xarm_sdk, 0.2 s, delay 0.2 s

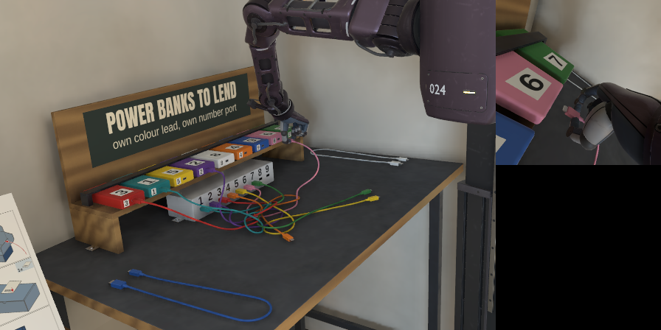R 1 -650 934, -3 -10 -99, -96 -26 6, 2, tips 17 28 90, 20 46 91, 6 38 53, -9 36 47, -18 35 42. Base. Camera 836 576 1322, -47 -84 -29, -86 51 -9
arm.set_servo_cartesian([0.6, -649.6, 934.1, 176.6, -5.1, -74.5])
arm.set_gripper_position(18)
arm.move_thumb(16.6, 27.9, 90.1)
arm.move_index(20.5, 46.4, 91.4)
arm.move_middle(5.7, 37.9, 52.9)
arm.move_ring(-8.7, 36.3, 47.1)
arm.move_little(-18.4, 35.2, 42.4)
base.move(0.0, 0.0, 0.0)

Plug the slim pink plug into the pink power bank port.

arm.set_servo_cartesian([3.5, -657.5, 933.6, 176.6, -5.2, -74.4])
arm.set_gripper_position(0)
arm.move_thumb(18.0, 37.5, 85.8)
arm.move_index(17.1, 37.7, 85.5)
arm.move_middle(5.7, 37.9, 52.8)
arm.move_ring(-9.1, 35.7, 47.0)
arm.move_little(-17.9, 34.9, 42.6)
base.move(0.1, 0.1, 0.0)
